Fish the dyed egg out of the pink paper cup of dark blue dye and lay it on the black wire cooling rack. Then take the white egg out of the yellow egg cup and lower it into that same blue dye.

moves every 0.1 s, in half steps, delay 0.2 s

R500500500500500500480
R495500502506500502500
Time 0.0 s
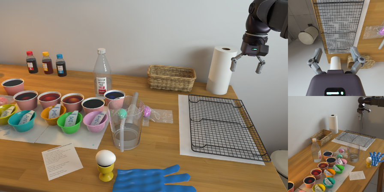C529 R586566414500600500401500512070e585517389

R490500504513500505500
R482496508522498509500
R475492509530498510500
R470488512535498514500
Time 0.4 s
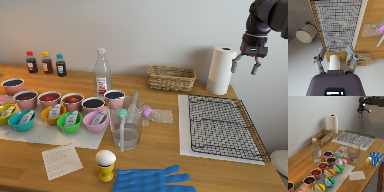C529 R584566415498600507401497512050e585517387

R470484512537498515500
R471480512537498515500
R470474512536496517500
R467468513534496518500
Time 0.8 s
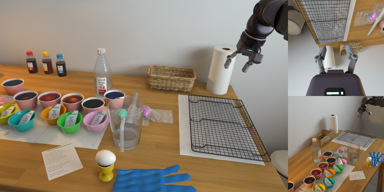C529 R578563417488594532402485508050e584517378

R464464514534496518500
R459462516533496520500
R450460519532496521500
R430462524528494522500
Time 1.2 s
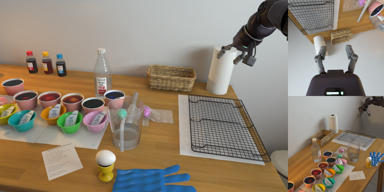C529 R570556420475580554404471499050e583517369

R411470529518490520500
R399480533509488516500
R395490536499490513500
R394498535494490509500
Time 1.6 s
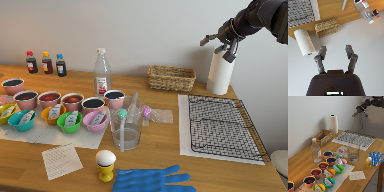C529 R553549426461565565410458488050e576517368

R394500535493490508500
R394500535493490508500
R394498533493490508500
R394498533493492508500
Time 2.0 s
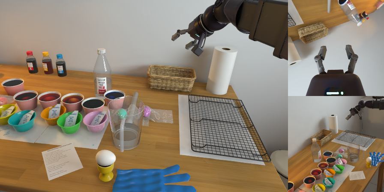C529 R530549433452564560414451483050e561517378

R394500535493494508500
R394502535493494506500
R394502533493492506500
R411502529493492508500
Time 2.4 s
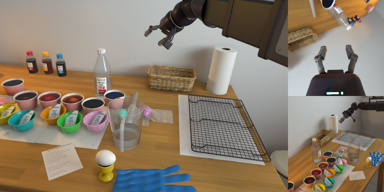C529 R504549442445565553418446482050e539517392

R435500522493494508500
R463498511495496507500
R486496503
hold
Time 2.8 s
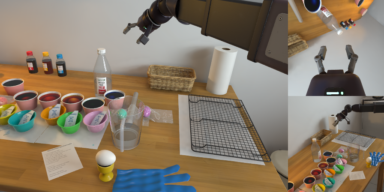C529 R489549447440564548422441481050e528518399

hold
hold
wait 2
R500506500
R500518500e499516502
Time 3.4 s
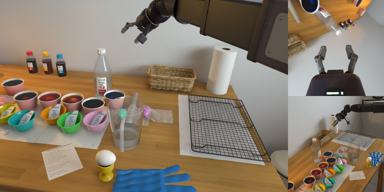C529 R489549447439564547422440481050e527517400

R499532502e499530502
R499542502e499540502
R500552500e497544503
R500556500e497544503
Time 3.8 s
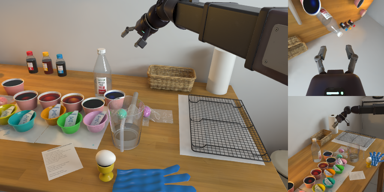C529 R488555447439564547422440481050e527524400

R500556500e497544503
R500554500501500503500e499544502
R502552501e500544500
R502552501e500544500
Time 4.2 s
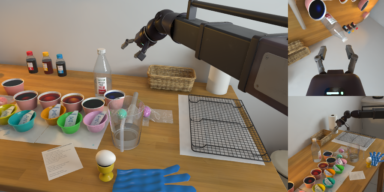C529 R488566447440566546421441482050e527534401

R500550500e500544500
R500552500e498544499
R500552500e498544499
R500550500e500544500
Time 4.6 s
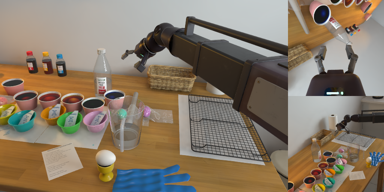C529 R489574447440566546421441482050e527541401

R500550500e500544500
R500550500e500544500
R500546500e501542498
R500538500e503544497
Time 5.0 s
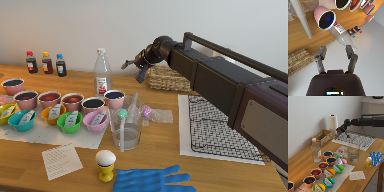C529 R489584447440566546421441482050e527551401

R500526500e503530497
hold
hold
hold
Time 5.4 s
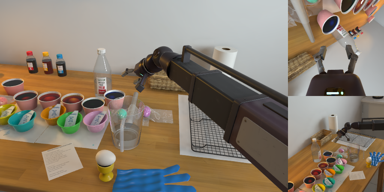C529 R488591447439564547422440481050e527560400

hold
R494510504496500494500
R488520508491498486500
R482530512487496480500
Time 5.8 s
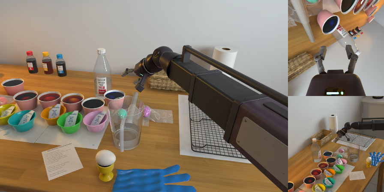C529 R488591447440565547422441481050e527560400

R480534513484496474500
R477536515483496472500
R477534515481496471500
R479530515481494473500
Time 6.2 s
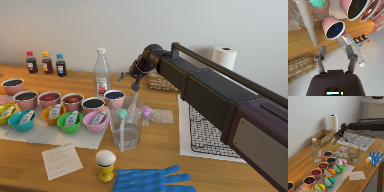C529 R484599450452580536412455485050e517560409

R477526515482494474500
R477524515483494472500
R477522515481494471500
R477518515481494473500
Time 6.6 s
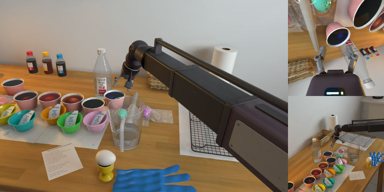C529 R479605453469592523405472486050e505560419

R476514516481496473500
R476510516481496473500
R477508515482494474500
R483504510487494480500
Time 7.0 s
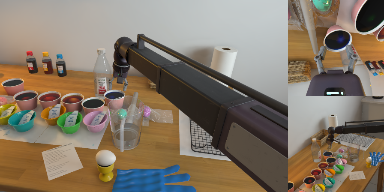C529 R474608456486599510402488486050e494560427

R489500506491496486500
R495500502
R497500501499500497500
hold
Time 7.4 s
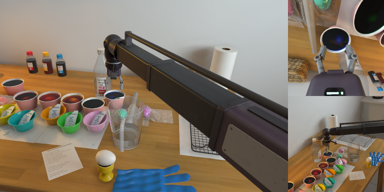C529 R471609458500600501401500483050e484560435

hold
R499500502499504502500
R497500501499508502500
R497500501
R498500499500502500500
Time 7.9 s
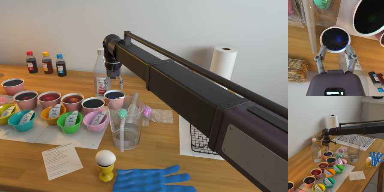C529 R471609458500600500401500484050e483560436

R500500500
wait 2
R500510500e499510502
R500526500e499528502
R500542500e499538502
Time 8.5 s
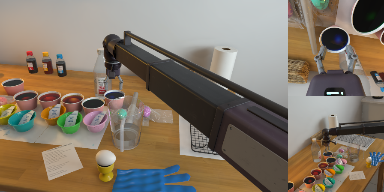C529 R470609458500600500401500487050e483560436

R500550500e499544502
R500548500e499544502
R500540500e499540502
R499524502e499524502
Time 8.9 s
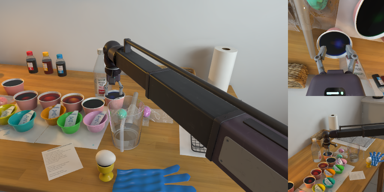C529 R470616458500600500401500487050e483567436

hold
hold
hold
hold
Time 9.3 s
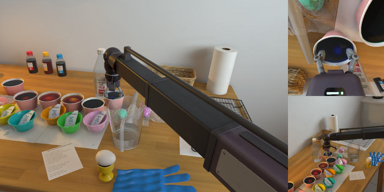C529 R470622458499600500401499487050e483573436

hold
R500500500
hold
hold
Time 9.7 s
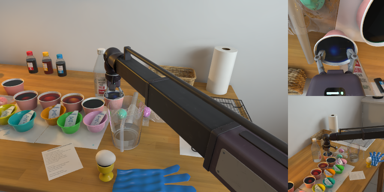C529 R470622458500600500401500487050e483573436

hold
hold
hold
hold
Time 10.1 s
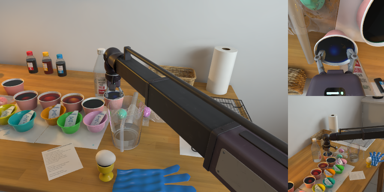C529 R470622458500600500401500487050e483573436

hold
hold
hold
hold
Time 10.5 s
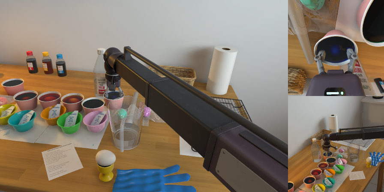C529 R470622458500600500401500487050e483573436

R500504500
R500514500e500514500
R500522500e500520500
R500518500e499516502
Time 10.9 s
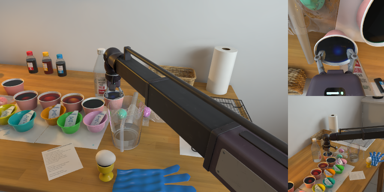C529 R470622458500600500401500487050e483573436

R500506500
hold
hold
hold
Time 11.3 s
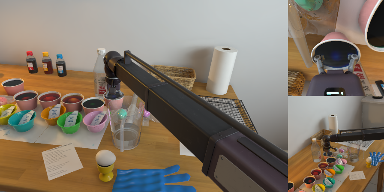C529 R470625458500600500401500487049e483577436

hold
R499498502500500500489
R500498506
R499500508
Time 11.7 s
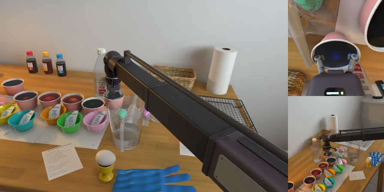C529 R470625458500600500401500487049e483577436

R499502508
R500502504
R501502503500500500495
hold
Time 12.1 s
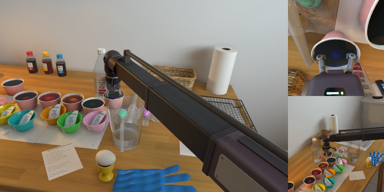C529 R470625459500600500401500487042e482576437

hold
R501496503
R501484503e499482502
R499468502e499468502
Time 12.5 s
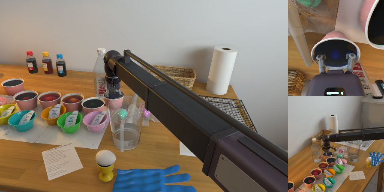C529 R470625459500600500401500487042e482576437

R500452500e499460502
R500444500e499456502
R500442500e500456500
R500442500e500456500
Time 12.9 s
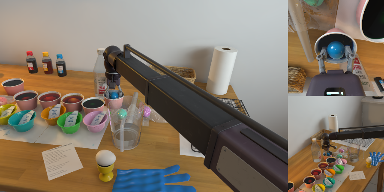C529 R470619460500600500401500487042e482570438

R500446500e500456500
R500456500e500458500
hold
hold
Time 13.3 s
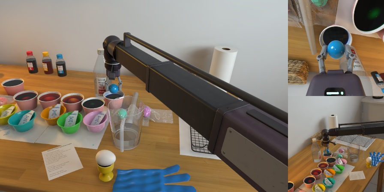C529 R470608460500600500401500487042e482558438

hold
hold
hold
hold
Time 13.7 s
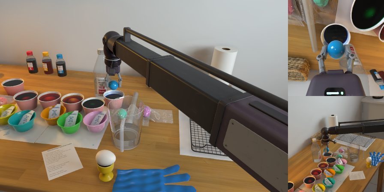C529 R470606460500600500401500487042e482557438

hold
hold
hold
hold
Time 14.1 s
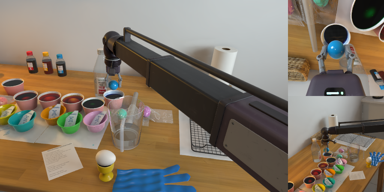C529 R470606460500600500401500487042e482557438

hold
hold
hold
hold
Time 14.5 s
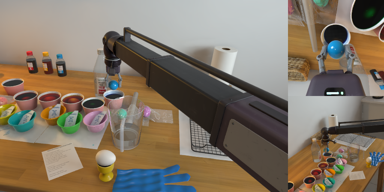C529 R470606460500600500401500487042e482557438

hold
hold
R507498498502504507500
R515498495505510515500
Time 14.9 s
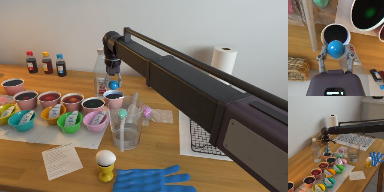C529 R470606460500600500401500487042e482557438

R524496492508514524500
R529494492507516531500
R532490491506518533500
R533486492506520533500
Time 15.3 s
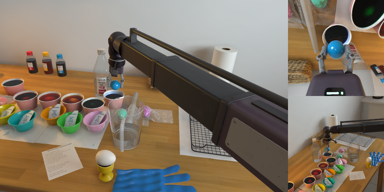C529 R473606459489599503401490493042e490557435

R533482492506520533500
R536478491505520532500
R537476489502520533500
R539474489500522532500
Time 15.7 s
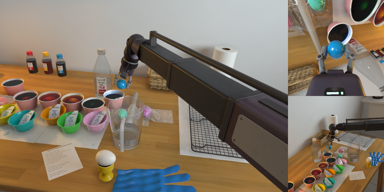C529 R480603457467594511406466506042e507557428

R539474489498522532500
R543472489496522531500
R546472488495522530500
R551472486493522529500
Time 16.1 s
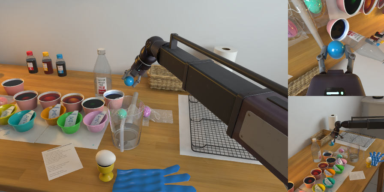C529 R490597454445581519422442522042e527557420

R553474485489524528500
R555476485487526527500
R558482484485526522500
R560488483482526519500
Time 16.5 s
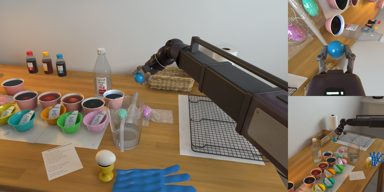C529 R499592452434571525439430537042e538557415

R565492483479526515500
R566496481475528514500
R566500481474528511500
R565502483477526510500
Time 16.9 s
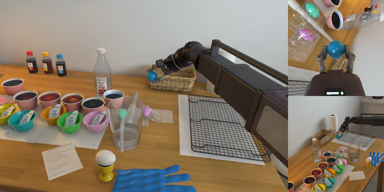C529 R513589448429565529459429557042e552557409

R565500483477528510500
R567500483477528510500
R565500483477528510500
R565500483478528511500
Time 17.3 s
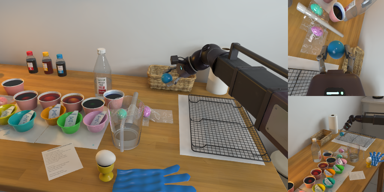C529 R527589444430564532479439576042e565557403

R565500483478528513500
R563500482478528513500
R563502482478528511500
R565502483478530511500
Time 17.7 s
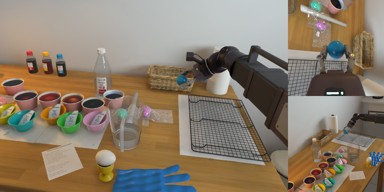C529 R544588440432564536504454589042e579557396

R565500483478530513500
R565500483478530513500
R560504483478528511500
R558508484477526508500
